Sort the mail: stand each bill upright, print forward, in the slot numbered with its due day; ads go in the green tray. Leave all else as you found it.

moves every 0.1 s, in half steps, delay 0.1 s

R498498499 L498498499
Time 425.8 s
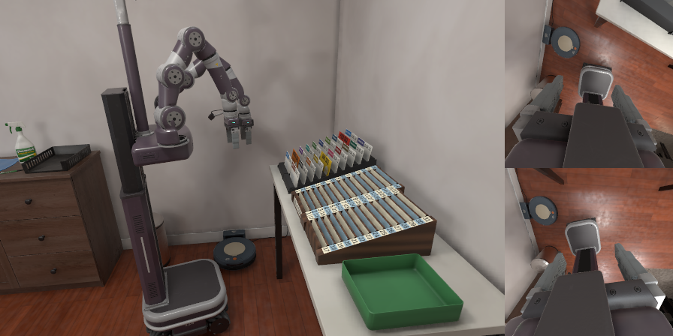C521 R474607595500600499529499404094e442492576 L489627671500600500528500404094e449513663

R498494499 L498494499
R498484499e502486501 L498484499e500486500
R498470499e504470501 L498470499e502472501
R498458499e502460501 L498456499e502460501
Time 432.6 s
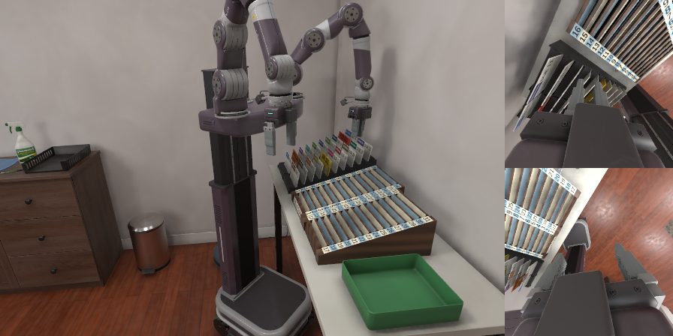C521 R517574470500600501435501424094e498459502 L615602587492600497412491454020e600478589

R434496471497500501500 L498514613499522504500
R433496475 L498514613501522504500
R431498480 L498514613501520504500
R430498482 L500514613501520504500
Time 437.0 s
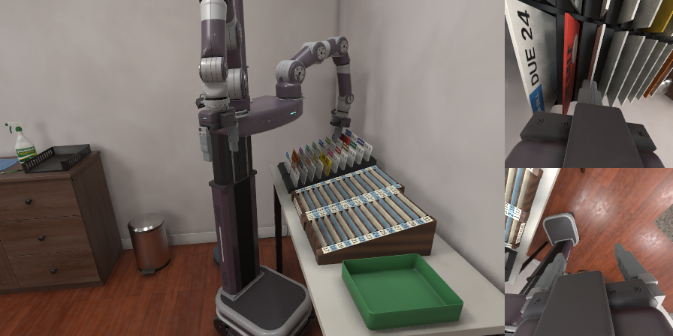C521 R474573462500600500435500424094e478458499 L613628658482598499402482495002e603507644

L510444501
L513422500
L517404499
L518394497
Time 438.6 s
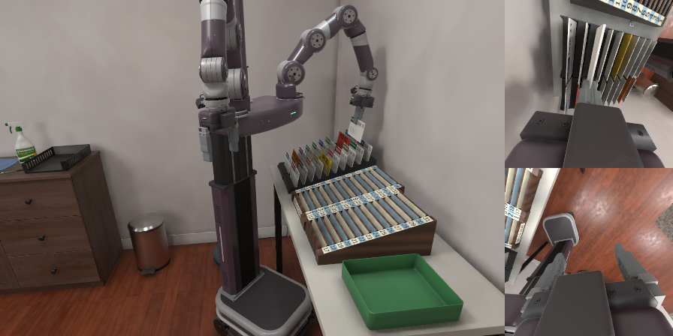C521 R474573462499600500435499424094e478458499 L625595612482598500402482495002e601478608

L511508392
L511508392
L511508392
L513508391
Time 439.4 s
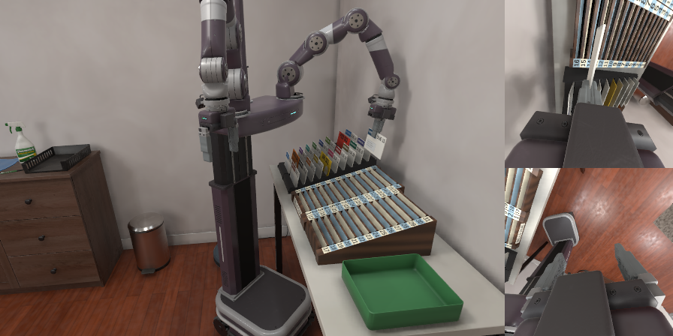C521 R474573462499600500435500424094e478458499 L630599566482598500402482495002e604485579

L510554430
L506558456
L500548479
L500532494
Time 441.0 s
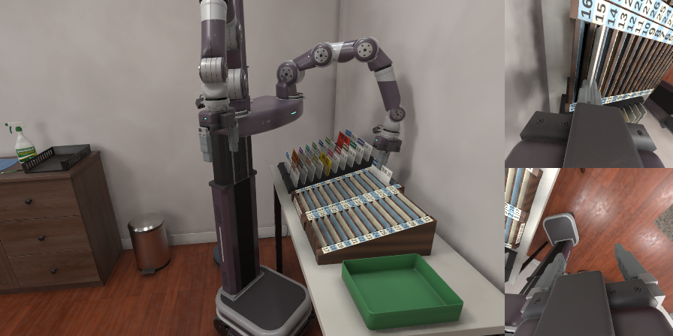C521 R474573462500600500435500424094e478458499 L630627549482598499402482495002e610510565

L497500501
hold
L499496502
L501484503
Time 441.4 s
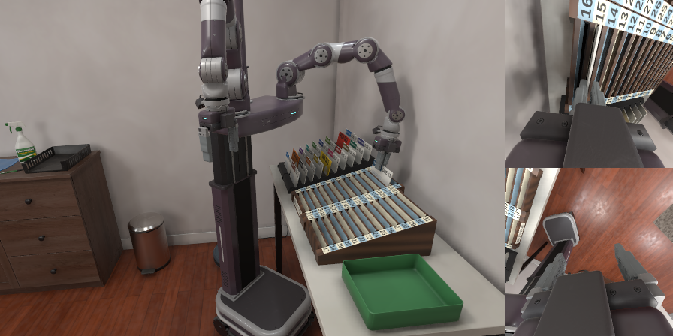C521 R474573462500600500435500424094e478458499 L629628549482598499402482495011e611510565

L505470504
L508448513
L510434528500500500509
L509440559
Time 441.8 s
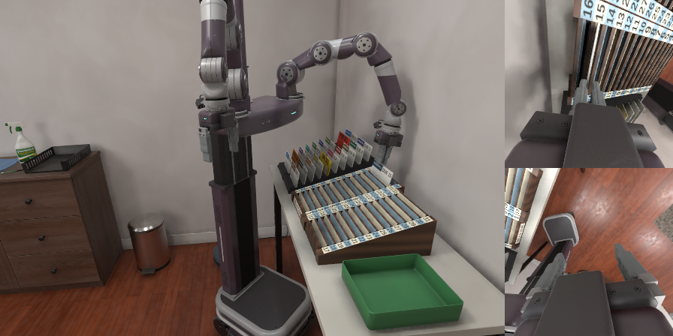C521 R474573462499600500435500424094e478458499 L631620550482598499402482495011e610505566

L507454590
L504472608500500500500
L501484616
L499492617
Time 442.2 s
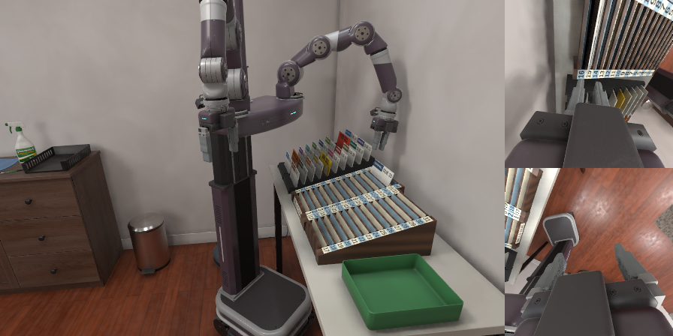C521 R474573462500600500435500424094e478458499 L633612569482598498402482495020e610495578

L499496615
L498498615
L497498616
L498498619
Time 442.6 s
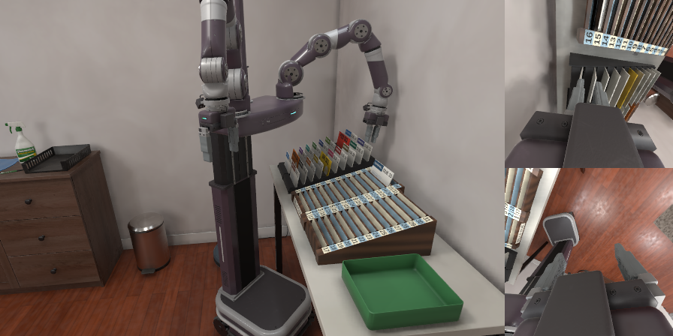C521 R474573462500600500435500424094e478458499 L633611593482598498402482495020e611493594

L498496619
L499496617
L499498615
L499498615
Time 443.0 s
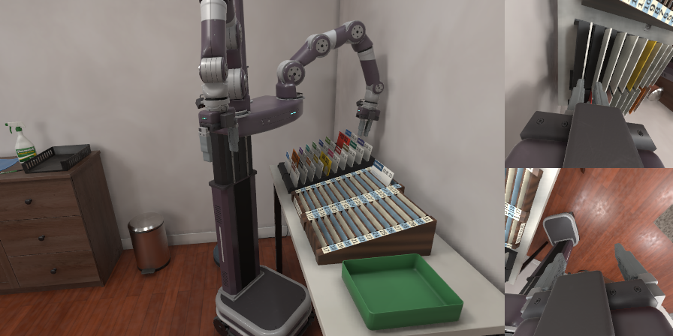C521 R474573462500600500435500424094e478458499 L633610618482598498402482495020e610493611

L499498615
L499500617
L499504615
L500508601
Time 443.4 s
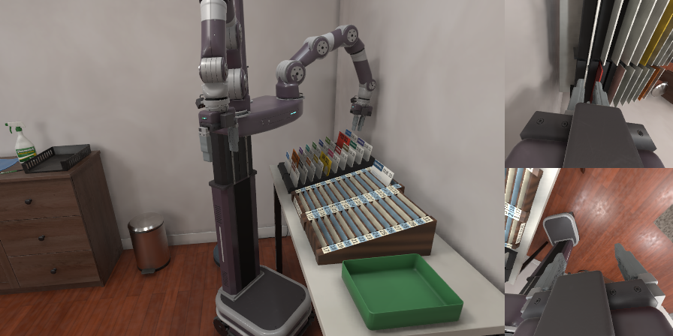C521 R474573462500600500435500424094e478458499 L633610642482598498402482495020e608496626

L499512584
L499514556
L499514531
L500510513
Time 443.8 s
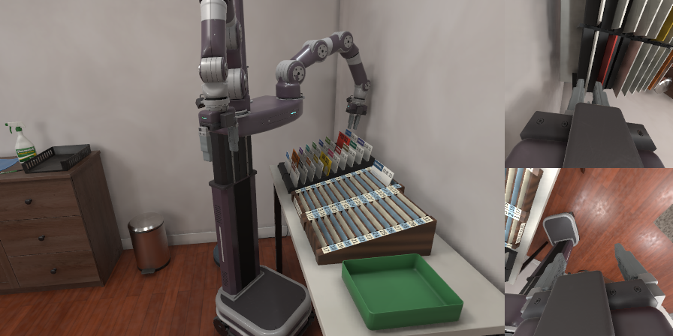C521 R474573462500600500435500424094e478458499 L633613658482598498402482495020e606502636

L499502504
hold
hold
L497514497
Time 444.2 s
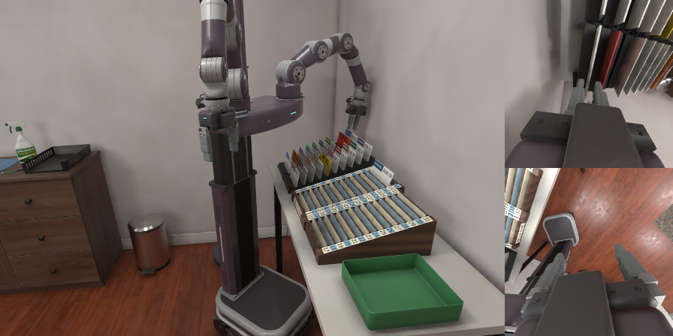C521 R474573462499600500435500424094e478458499 L633614659482598499402482495020e606503637

L493528496
L490534497
L492530500
L492522498
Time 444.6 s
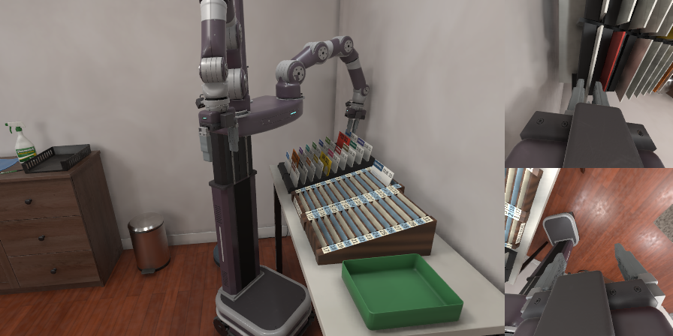C521 R474573462500600500435500424094e478458499 L632619659482598499402482495020e607507638

L494510498
hold
hold
L498498499500500500480
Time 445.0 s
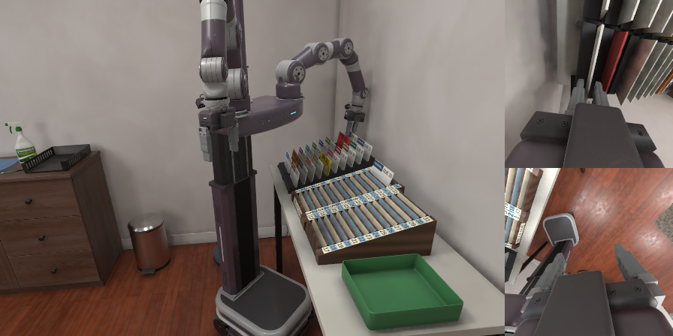C521 R474573462500600500435500424094e478458499 L632622659482598499402482495020e607509638

hold
hold
hold
L499496497
L501484498
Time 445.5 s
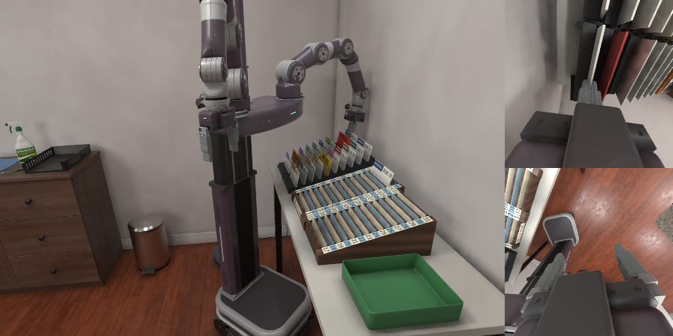C521 R474573462499600500435500424094e478458499 L632622659482598499402482495002e607509638

L504468499
L508442500
L509422499
L502404488
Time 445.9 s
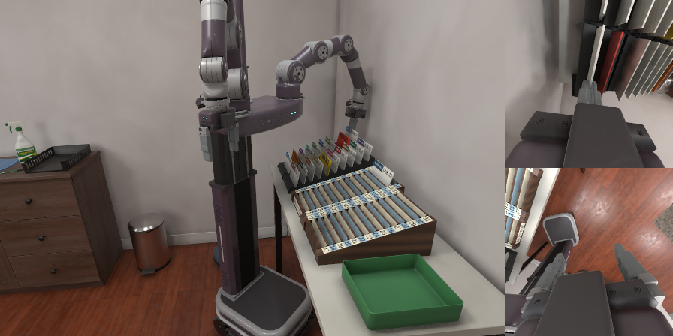C521 R474573462499600500435499424094e478458499 L633615659482598499402482495002e606504637

L493396477
L486408458
L484428436
L479454414
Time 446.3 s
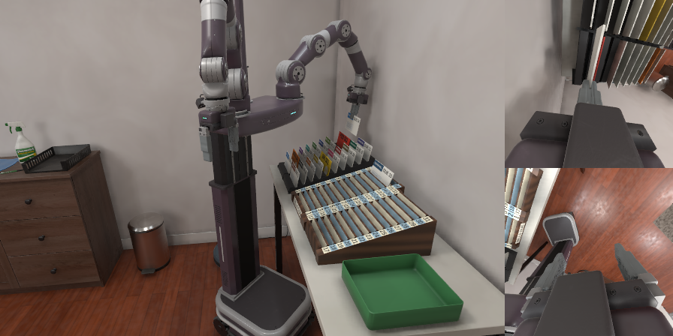C521 R474573462499600500435499424094e478458499 L632596654483598499402483495002e601488632

L475478398
L473500391
L474512389
L472520389
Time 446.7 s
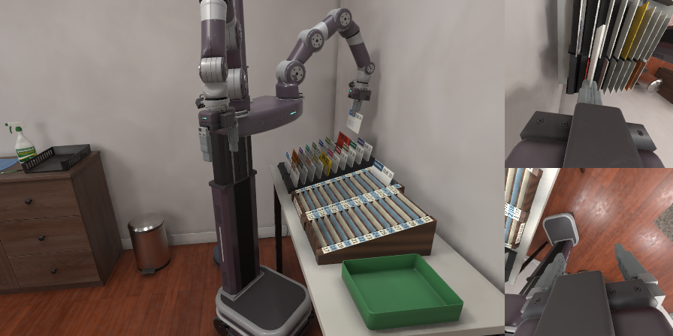C521 R474573462499600500435499424094e478458499 L628590634482598500402482495002e598479620

L472522390
L472524389
L474524389
L473524391
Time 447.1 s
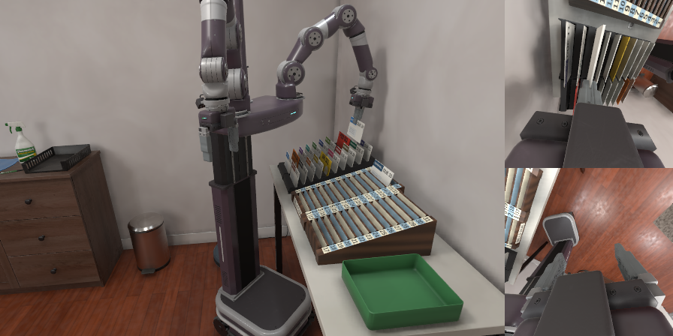C521 R474573462499600500435499424094e478458499 L623595611482598500402482495002e599478607

Re499500502 L473522391e514508429
L473524391
L473524391
L473524391
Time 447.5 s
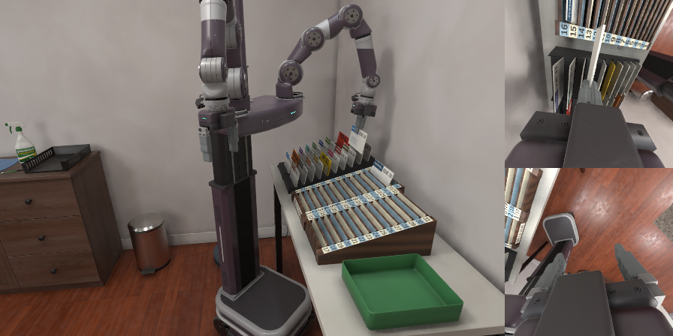C521 R474573462499600500435499424094e478458499 L618600587482598500402482495002e601479591

L473524391
L473524391
L476524390
L475524392
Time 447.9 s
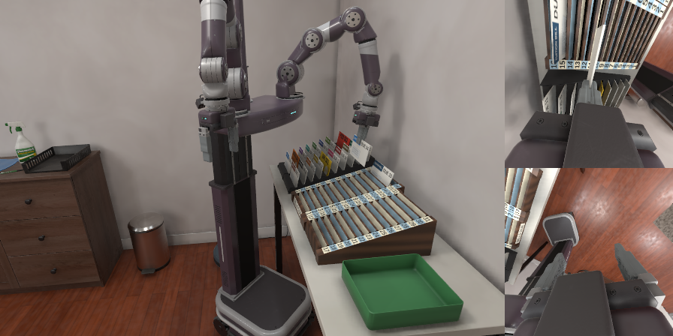C521 R474573462499600500435499424094e478458499 L612605564482598500402482495002e600484574

L473524391
L473524391
L474524389
L476522390
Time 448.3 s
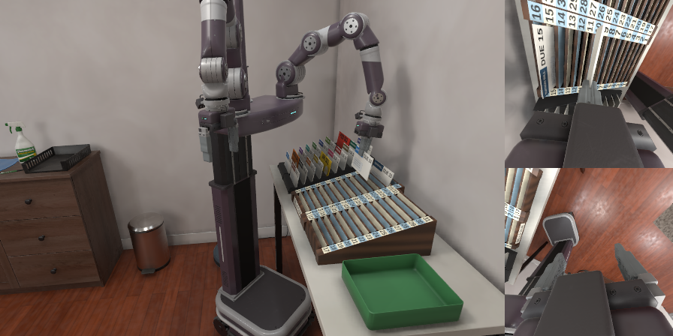C521 R474573462499600500435499424094e478458499 L607610541482598500402482495002e596490558

L476524390
L475524392
L475524392
L475526392
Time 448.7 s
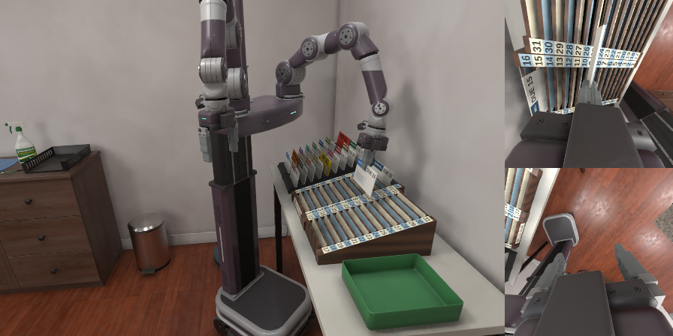C521 R474573461499600500435500424094e478458499 L602615517482598500402482495002e590499544

L475530394
L477530407
L480530424
L484526451
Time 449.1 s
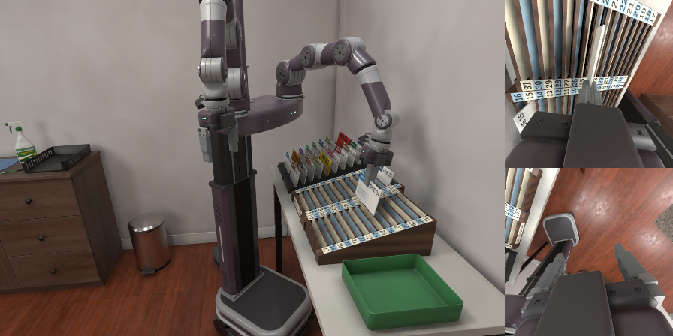C521 R474573461500600500435500424094e478458499 L597621495482598500402482495002e584512534

L491522474
L497512491
hold
hold
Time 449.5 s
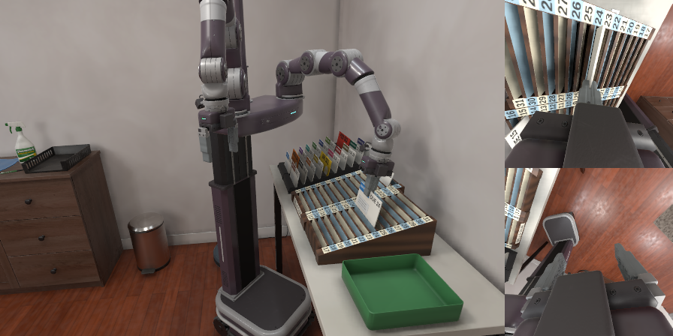C521 R474573461500600500435500424094e478458499 L595626488482598499402482495002e582519531

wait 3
L501498504
hold
L501498504
hold
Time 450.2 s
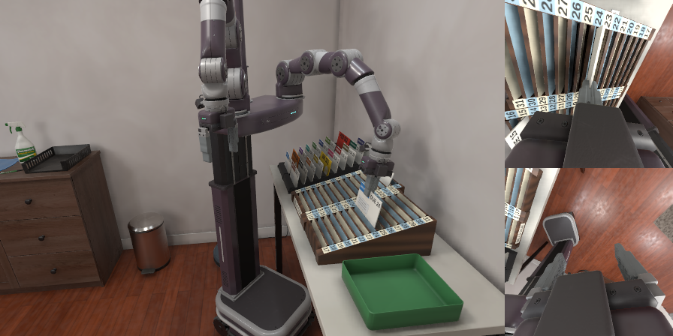C521 R474573461500600500435500424094e478458499 L595626488482598499402482495002e582519531

hold
L497508503
L493518502
L491530503
L491538503
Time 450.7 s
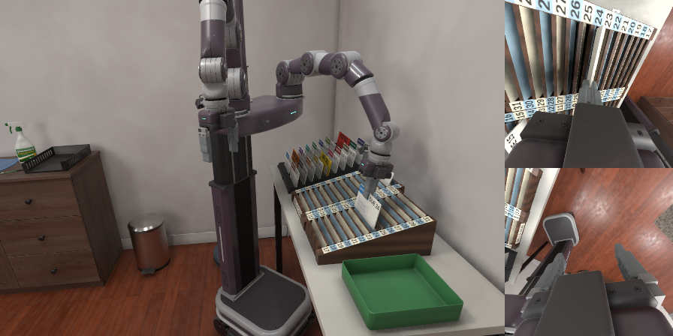C521 R474573461500600500435500424094e478458499 L594629488482598499402482495002e582521530

L493540502
L493536502
L495526503
L497512503498498499510
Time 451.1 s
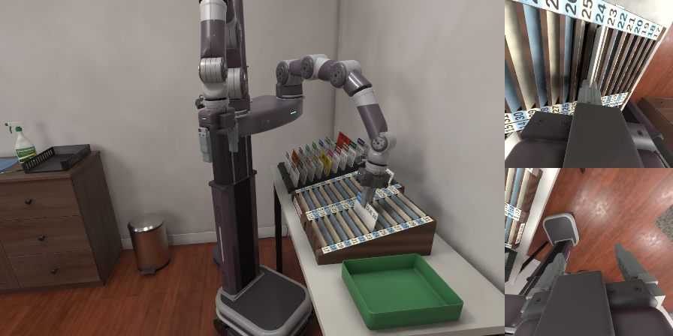C521 R474573461500600500435500424094e478458499 L592637488482598499402482495002e581528529

L499502502498500499509
L499496502500500500500
L503484503
L506470506
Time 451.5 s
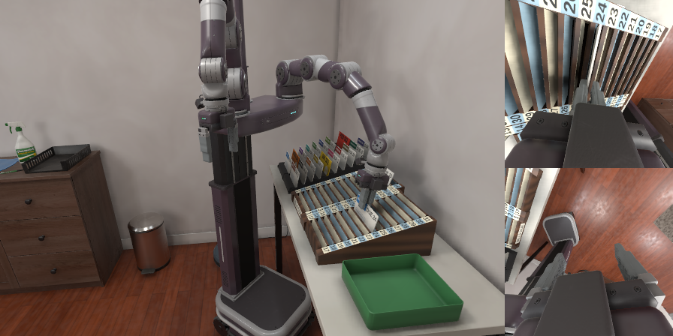C521 R474573461500600500435500424094e478458499 L592638488482598499402482495011e581529529

L510454516
L511446533500500500509
L513452567
L514464597
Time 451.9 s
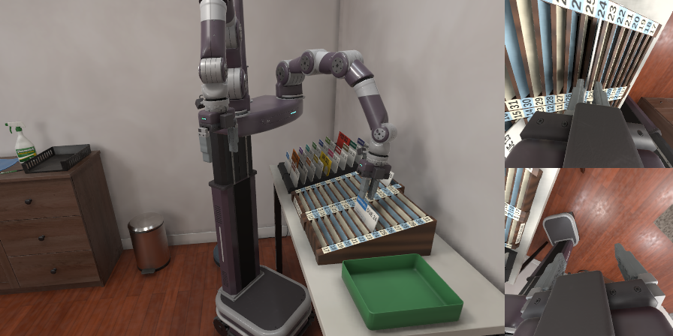C521 R474573461500600500435500424094e478458499 L594628492482598498402482495020e582520531

L514476616
L514484622
L512488621
L510490621
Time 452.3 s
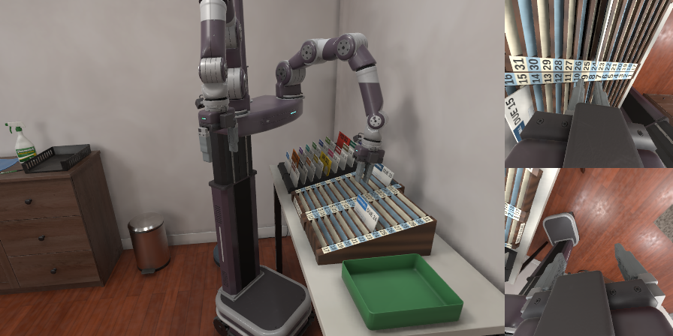C521 R474573462500600500435500424094e478458499 L598624516482598498402482495020e588506540

L511492619
Re499500502 L510494621e540476554
L510494621
L510492621
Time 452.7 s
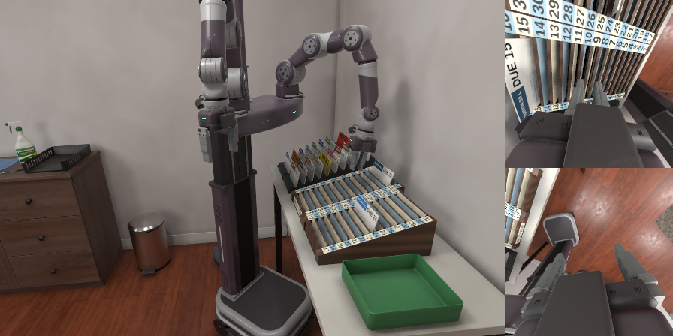C521 R474573461500600500435500424094e478458499 L600623540482598498402482495020e596499552

L508492620
L508492620504500501500
L508494620
L509494618
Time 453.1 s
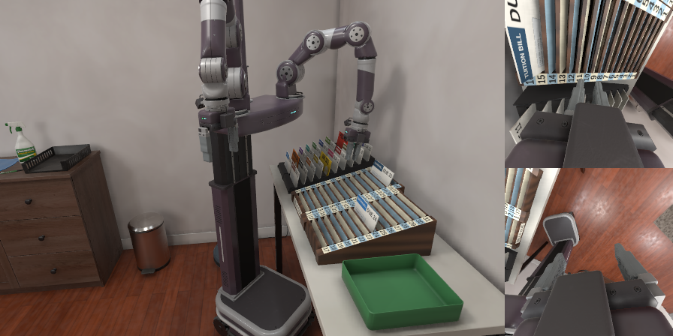C521 R474573462500600500435500424094e478458499 L603621565481598498402481495020e603496569

L510494616503502499500
L507496618
L509496618
L508498616
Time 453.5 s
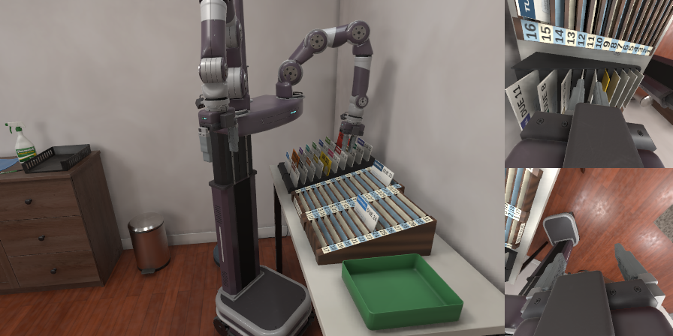C521 R474573462500600500435500424094e478458499 L606620590482598498402482495020e608494589

L507504603502500501500
L505508585
L503512558
L501514532
